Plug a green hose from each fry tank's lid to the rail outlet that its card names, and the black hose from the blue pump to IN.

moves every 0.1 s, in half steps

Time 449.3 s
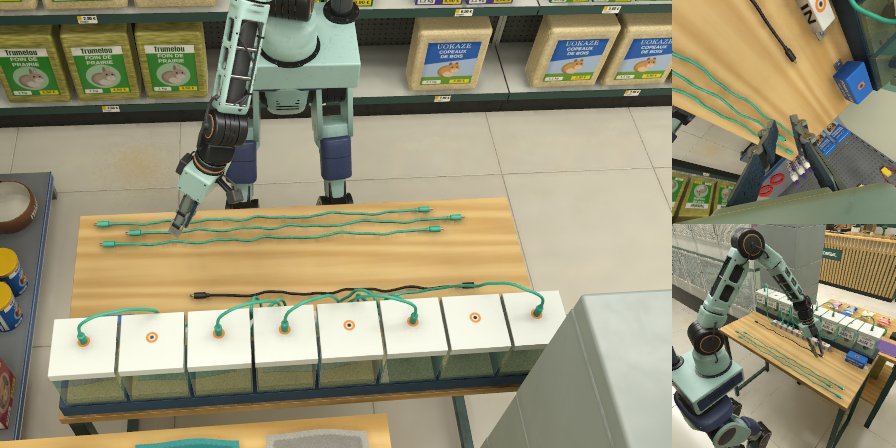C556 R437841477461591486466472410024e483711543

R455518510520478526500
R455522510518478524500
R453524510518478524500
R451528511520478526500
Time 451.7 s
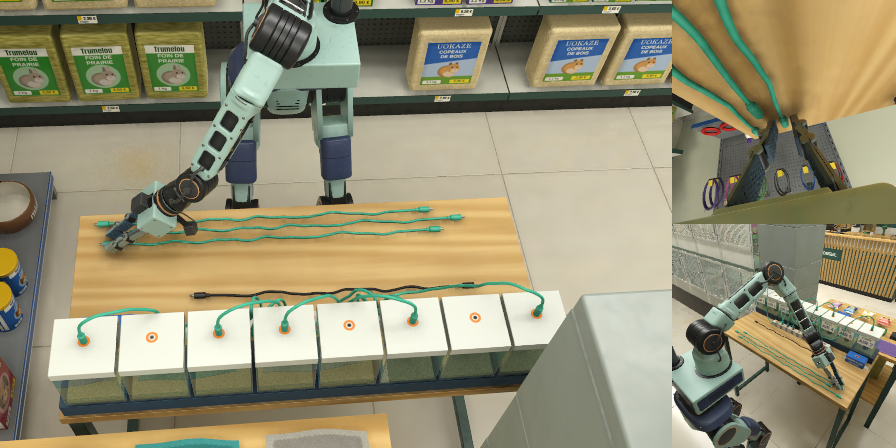C556 R399866481429571495508501400024e490744513

R500512500
R500506500
hold
R500506500500500498490
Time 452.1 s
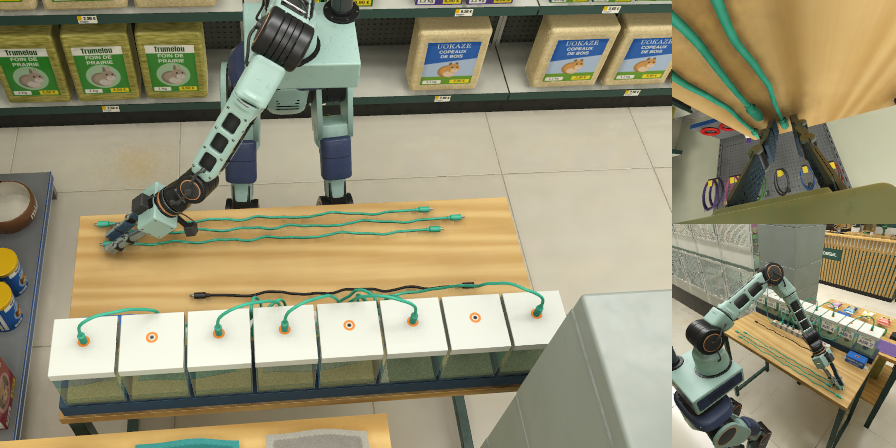C556 R399866481429570495508500400024e491745512

R500506500500500498490
R500506502500500498478
hold
hold
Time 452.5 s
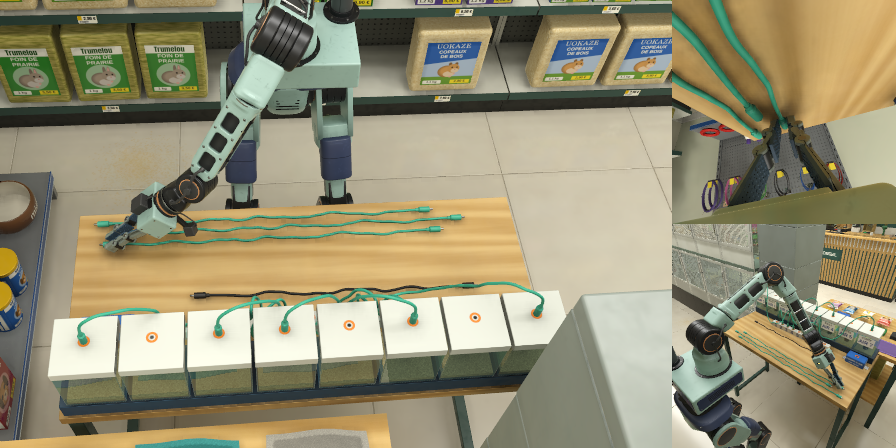C556 R399866481429571494508500400014e490745513

hold
hold
hold
hold
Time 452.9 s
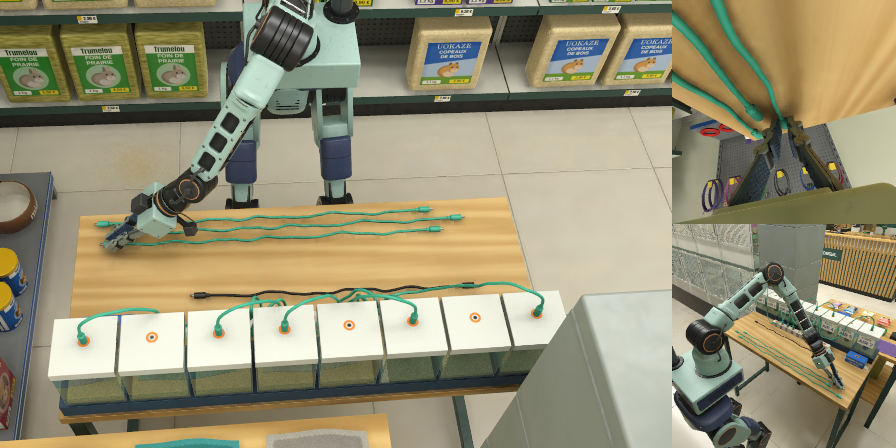C556 R399866481429571494508500400012e490745513

hold
R502486500
R502462500
R502430496496502498500
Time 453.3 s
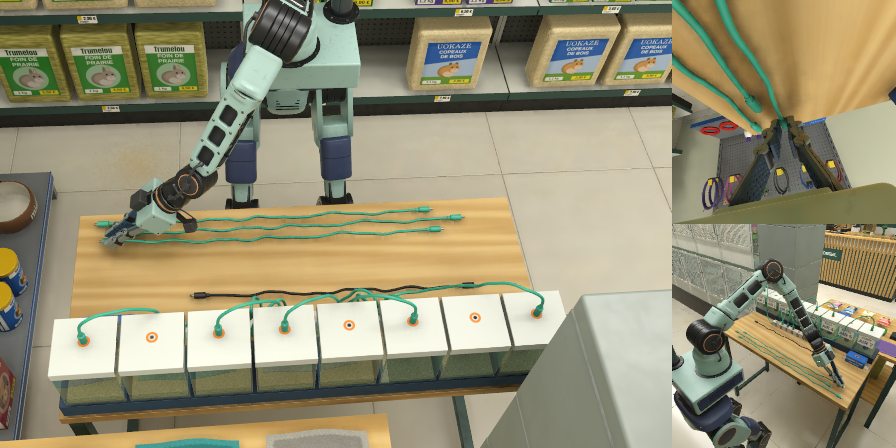C556 R399861481430571494508500400012e489741514

R507416491493508491500
R514432481489514485500
R516458477484518478500
R521472474480520476500
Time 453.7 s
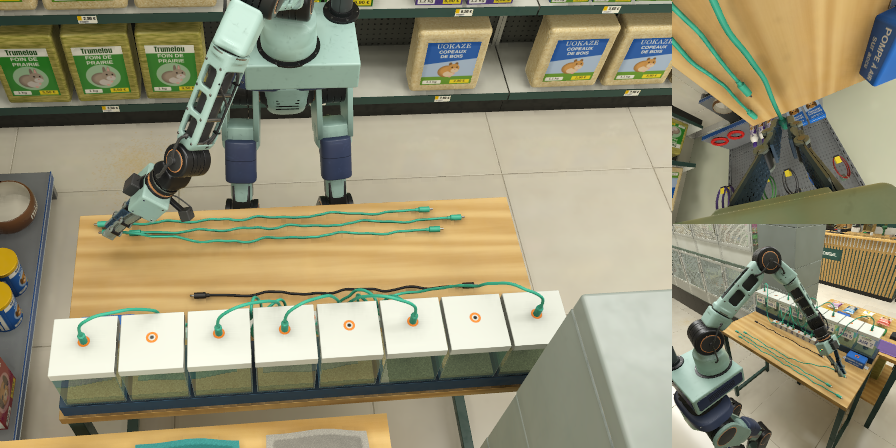C556 R402848477438578494496489401012e480727526

R521474472480522476500
R521472472480522476500
R521474474480522476500
R520474476480522476500
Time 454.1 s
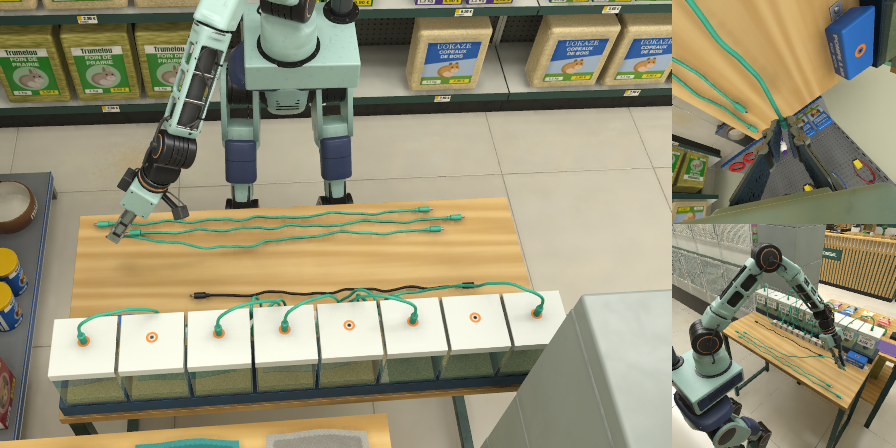C556 R406843472450586491479478405012e471721533

R521476474480520476500
R521474472480520476500
R519474474480522476500
R521474474480522476500
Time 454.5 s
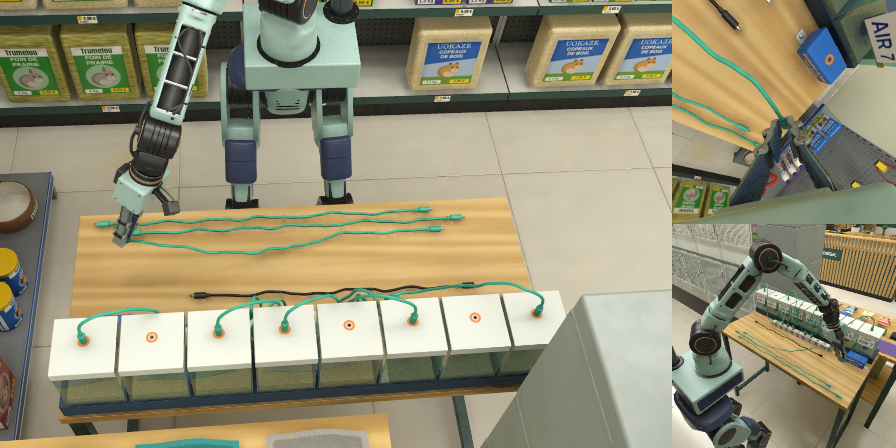C556 R411837466466593484457469415012e465718539

R521474474482520476500
R521472474482520476500
R519476474480520476500
R521474472478522476500
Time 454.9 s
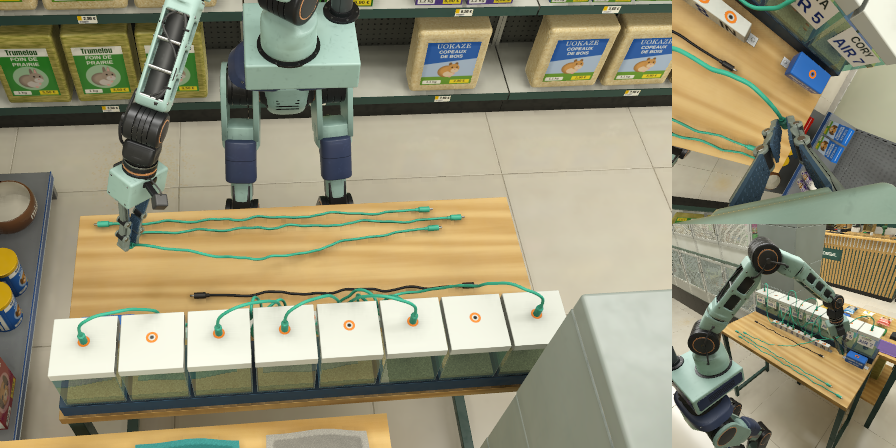C556 R415832461477594476441467426012e460716544

R521474474480522476500
R520474476482520476500
R518474476480520476500
R519472474480522476500
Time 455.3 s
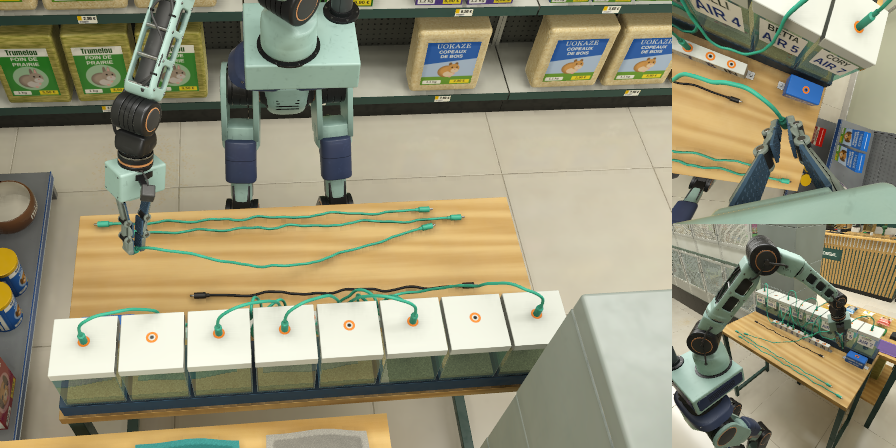C556 R420825454490592463423470444012e456715549

R521472474480522476500
R521474474480520478500
R519474474480522476500
R519474474480522476500
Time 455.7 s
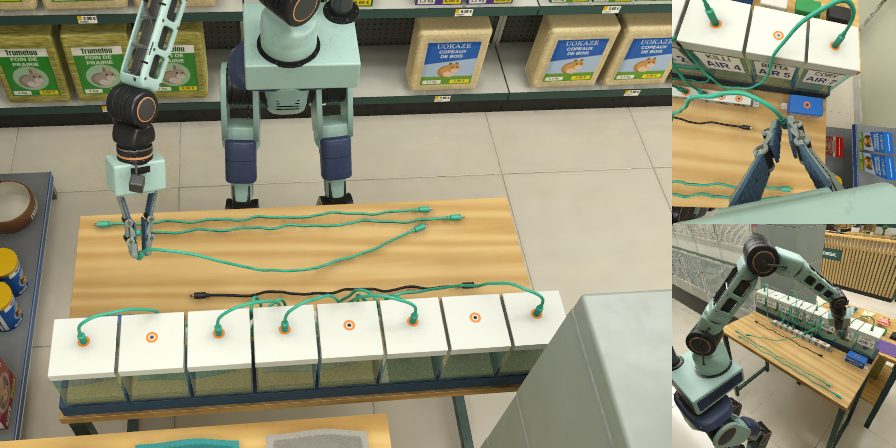C556 R425819448499587451411477461012e453714553

R521474474480522476500
R521472474480520476500
R521472474480520476500
R519474468480522476500
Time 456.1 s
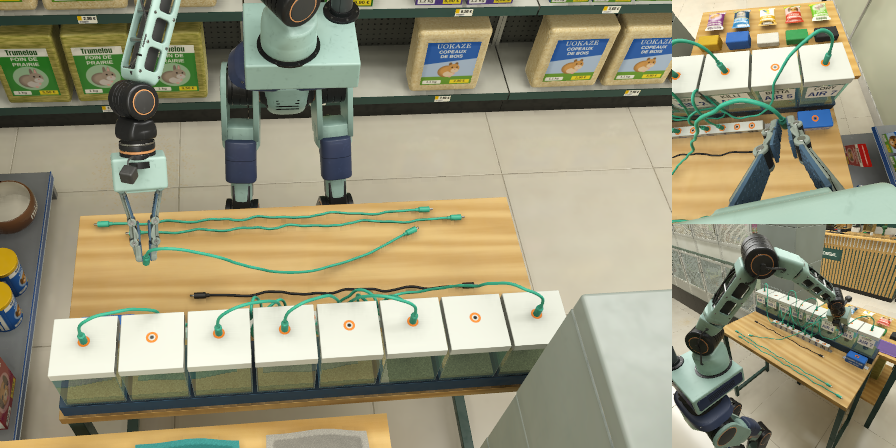C556 R429814443505579438403489479012e450714557

R520476458480520478500
R521482432484516480500
R517490407489512487500
R516498395495506493500
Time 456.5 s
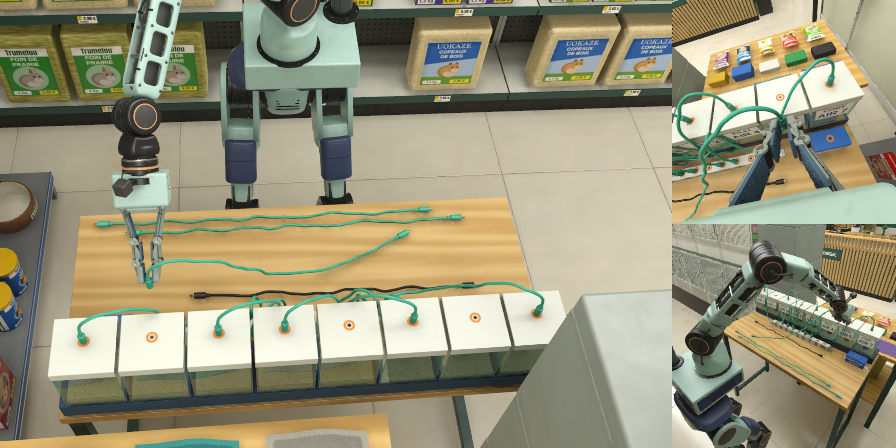C556 R432810429507572431401499490012e447718552

R514502397
R508504410
R507506428
R504508458
